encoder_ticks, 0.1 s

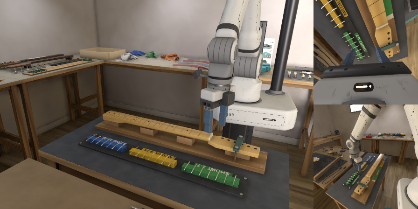R joints 10 20 119 0 40 -72, 495 -75 146, 0 0 -100, -88 47 0, 63. Torso joints 542. Base. Camera 1168 -18 456, -88 -32 -35, -35 94 0
2159,2275,3407,2049,2509,1234,63,542,0,0,2048

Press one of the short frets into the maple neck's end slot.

2104,2348,3352,2049,2490,1199,63,542,0,0,2048
